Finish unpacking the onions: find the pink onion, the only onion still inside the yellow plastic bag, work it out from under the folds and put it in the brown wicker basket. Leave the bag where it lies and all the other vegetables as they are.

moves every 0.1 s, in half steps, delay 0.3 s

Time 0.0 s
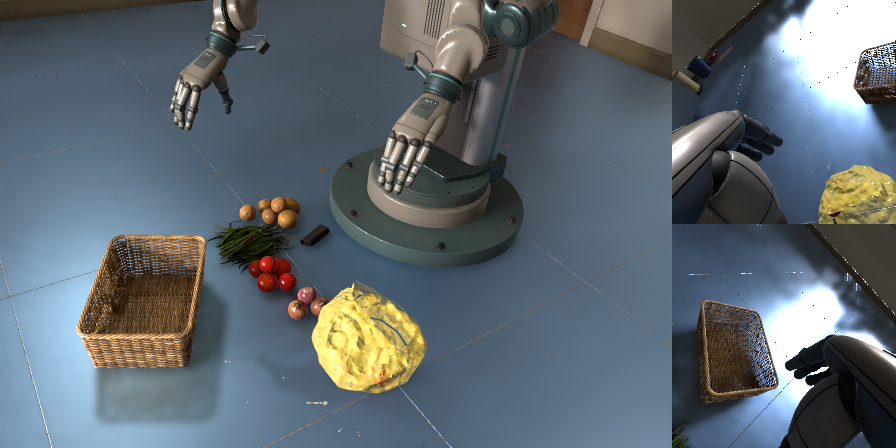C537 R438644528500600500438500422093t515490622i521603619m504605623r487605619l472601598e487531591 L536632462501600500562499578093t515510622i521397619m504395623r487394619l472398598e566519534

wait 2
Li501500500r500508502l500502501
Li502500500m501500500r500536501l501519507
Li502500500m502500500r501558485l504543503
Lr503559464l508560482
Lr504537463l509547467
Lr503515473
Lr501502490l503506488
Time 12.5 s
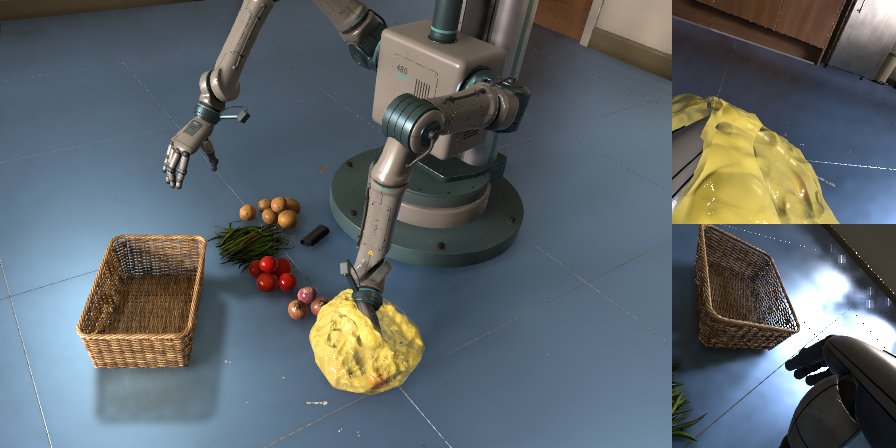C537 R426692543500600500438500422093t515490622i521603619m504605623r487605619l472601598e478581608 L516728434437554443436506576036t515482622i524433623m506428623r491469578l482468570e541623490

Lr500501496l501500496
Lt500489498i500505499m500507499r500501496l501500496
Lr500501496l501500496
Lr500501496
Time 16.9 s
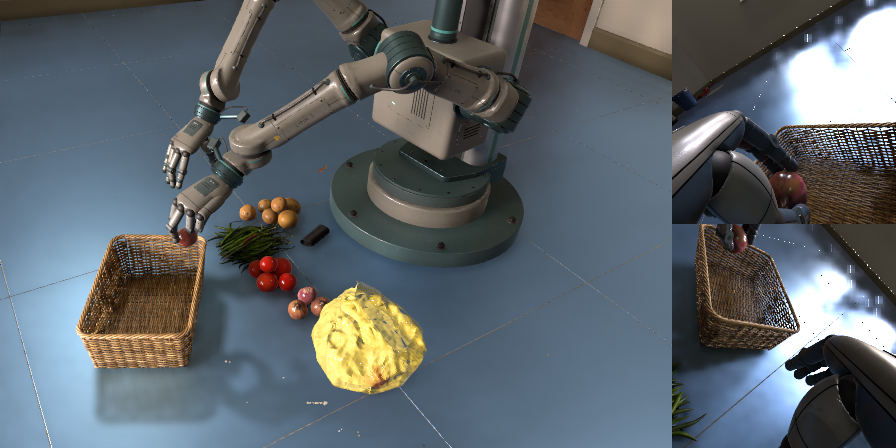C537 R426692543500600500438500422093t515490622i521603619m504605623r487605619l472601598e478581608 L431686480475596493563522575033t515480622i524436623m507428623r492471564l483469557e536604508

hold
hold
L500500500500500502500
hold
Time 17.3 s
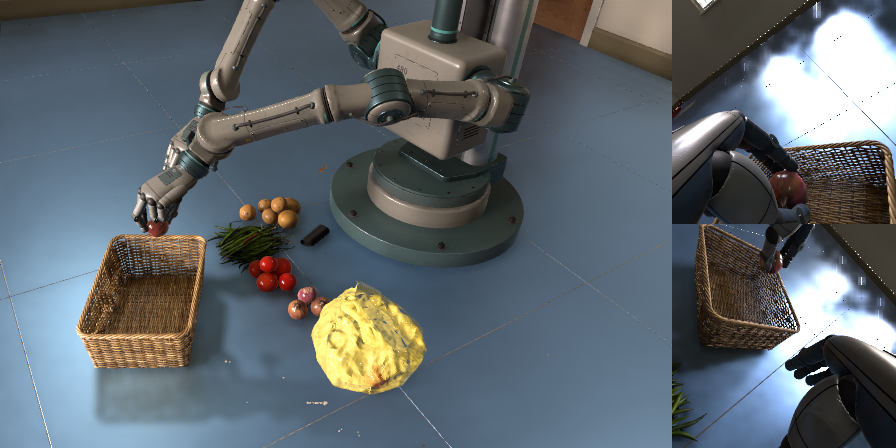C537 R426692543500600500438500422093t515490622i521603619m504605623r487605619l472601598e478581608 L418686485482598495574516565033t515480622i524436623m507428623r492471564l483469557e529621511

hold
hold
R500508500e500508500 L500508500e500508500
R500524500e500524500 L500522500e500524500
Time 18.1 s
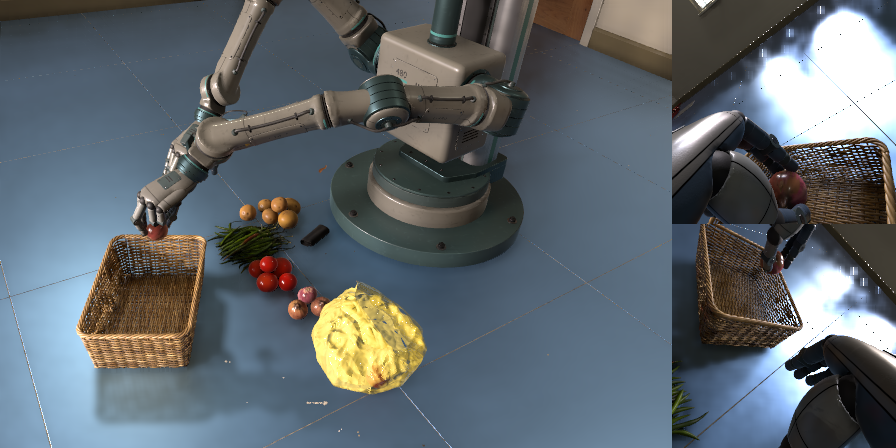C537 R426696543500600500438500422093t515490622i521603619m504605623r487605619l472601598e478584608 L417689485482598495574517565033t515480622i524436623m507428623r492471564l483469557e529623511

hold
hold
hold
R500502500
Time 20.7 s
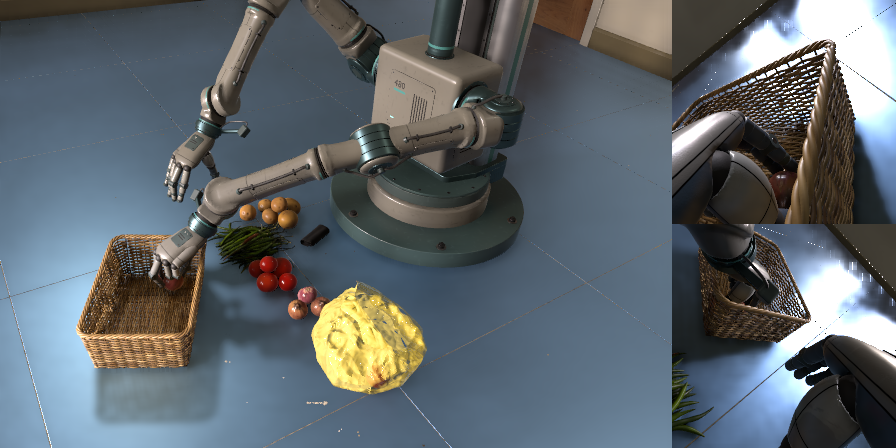C537 R426701543500600500438500422093t515490622i521603619m504605623r487605619l472601598e478591608 L421726488487599499575510565034t515481622i524435623m506428623r492471564l483469557e528651514

Lt500506500i500484500r500500505l500500508
Lt500503500r499498509l500500506
Lt500499500m500499500l500499509
L498486498r499499503l500499506
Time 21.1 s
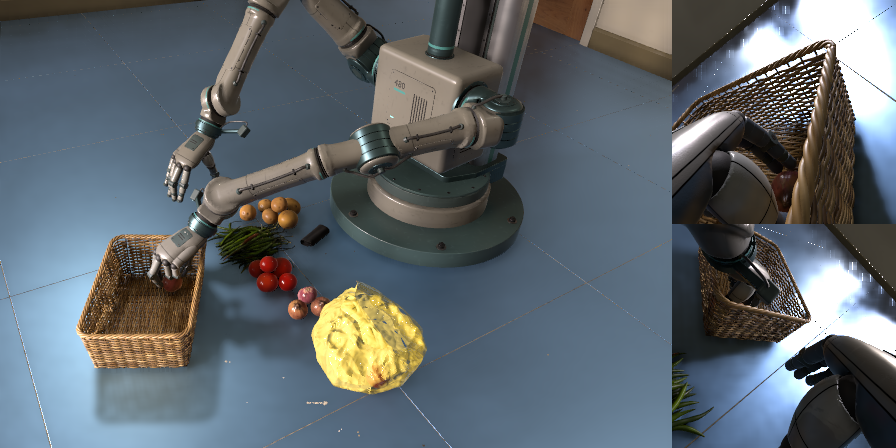C537 R426701543500600500438500422093t515490622i521603619m504605623r487605619l472601598e478591608 L421726488487599499575511565046t515486622i524428623m507422623r492472565l483469557e528651514

L496466496r500499503l500499505
L492438494r500499503
L490418494
L492408492l500499502
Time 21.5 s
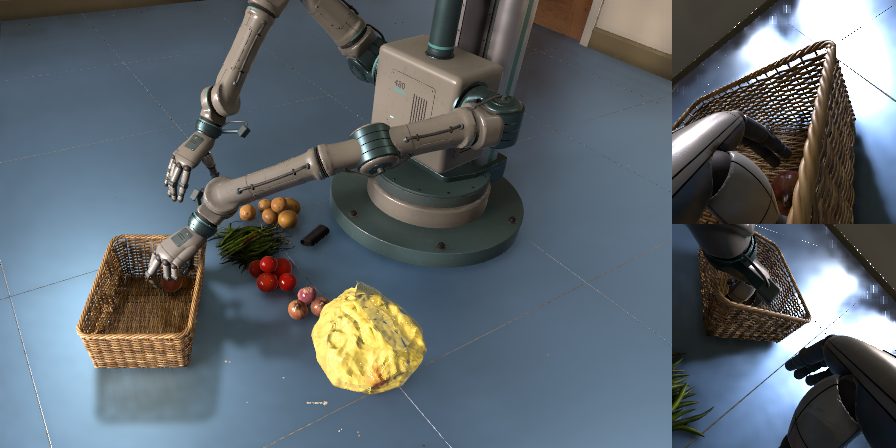C537 R426701543500600500438500422093t515490622i521603619m504605623r487605619l472601598e478591608 L421725488487599499575510565057t515489622i524417623m507416623r491470575l482469567e528650514

L494406492t500502500i499497500m500498500l500499502
L508414496t500503500m500497500
L528420503i500498500e525400479
L554428508t500507500i500493499m500493500
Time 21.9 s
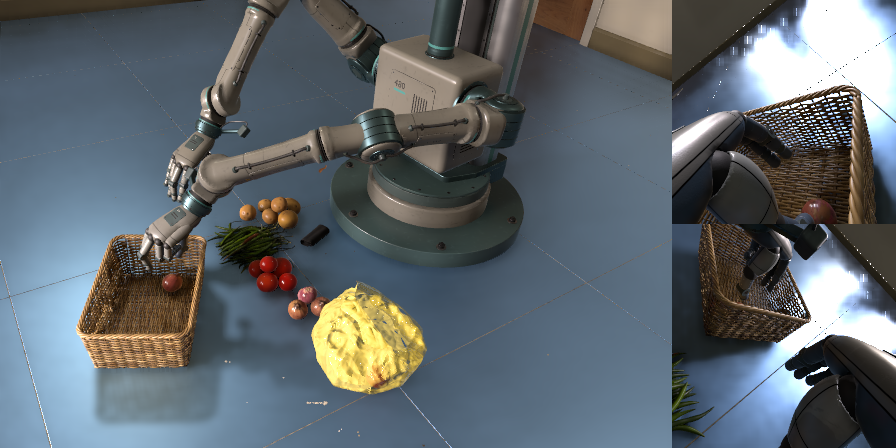C537 R426701543500600500438500422093t515490622i521603619m504605623r487605619l472601598e478591608 L419708486487599498575511565057t515488622i524417623m507417623r492469578l482468569e528640511

L574440511t500503500i500498500m500497500
L574450513t500508500i500492499m500492500
L558466512
L536482507
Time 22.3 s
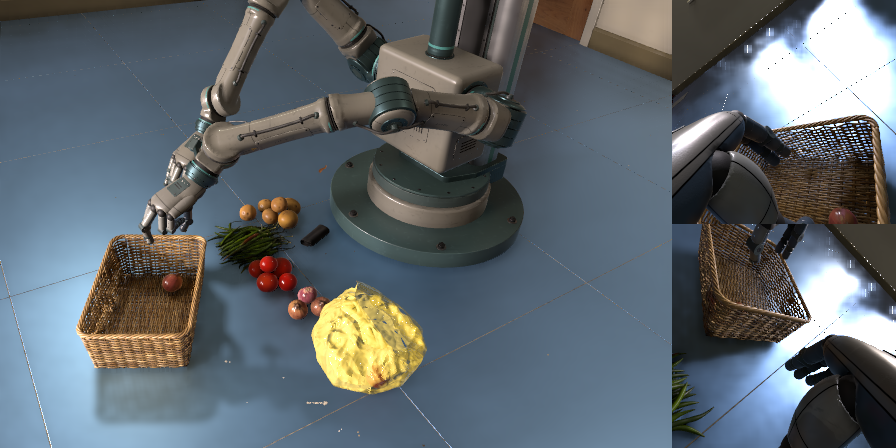C537 R426701543500600500438500422093t515490622i521603619m504605623r487605619l472601598e478591608 L425691486487599498575511565065t515492622i524413623m507413623r491469578l482468570e533620507

hold
hold
hold
hold
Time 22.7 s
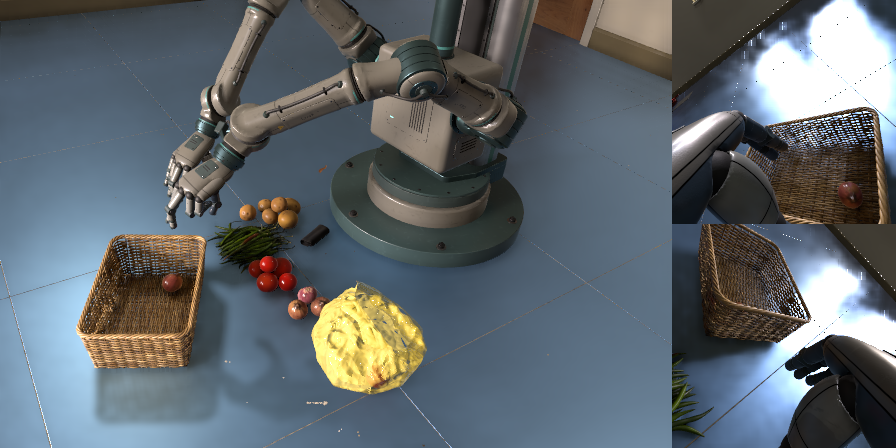C537 R426701543500600500438500422093t515490622i521603619m504605623r487605619l472601598e478591608 L437682488487599498575511565080t515500622i524405622m507405623r491469578l482468570e543603505

hold
L502500500
hold
L500500500
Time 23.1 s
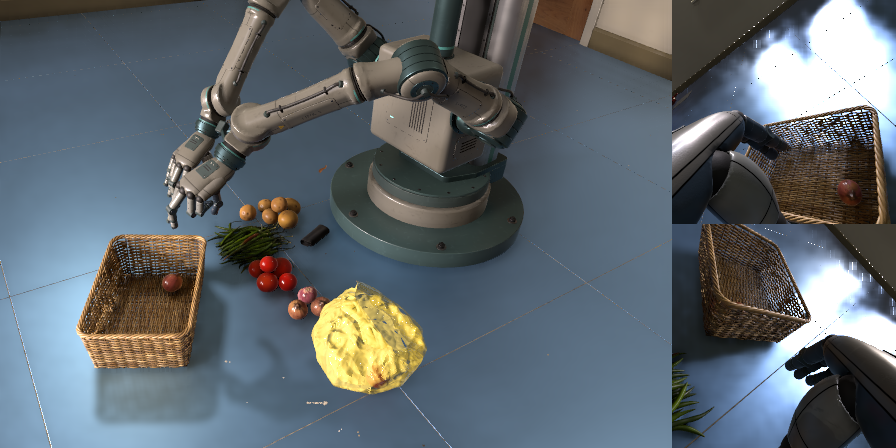C537 R426701543500600500438500422093t515490622i521603619m504605623r487605619l472601598e478591608 L437683488487599499575510565080t515500622i524405622m507405623r491469578l482468570e543603505

hold
hold
hold
hold
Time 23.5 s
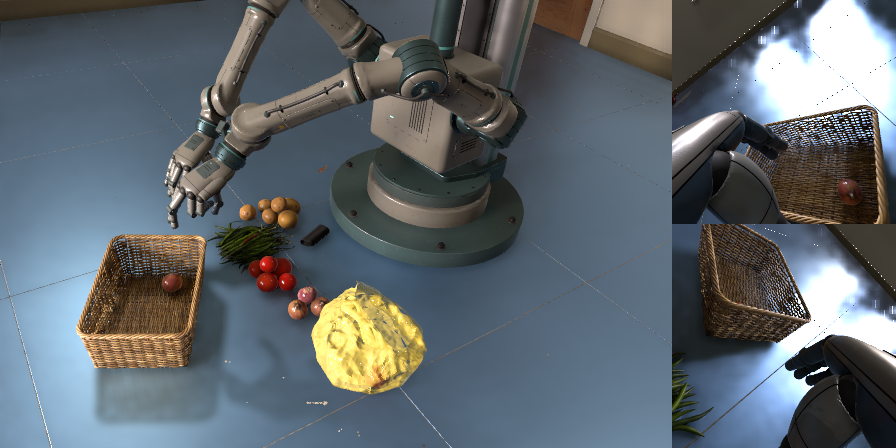C537 R426701543500600500438500422093t515490622i521603619m504605623r487605619l472601598e478591608 L437683488487599499575510565080t515500622i524405622m507405623r491469578l482468570e543603505

hold
hold
hold
hold
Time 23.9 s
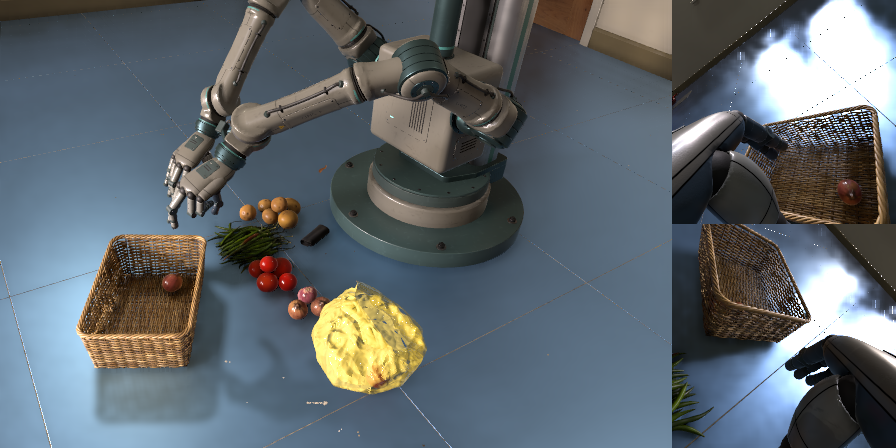C537 R426701543500600500438500422093t515490622i521603619m504605623r487605619l472601598e478591608 L437683488487599499575510565080t515500622i524405622m507405623r491469578l482468570e543603505

done
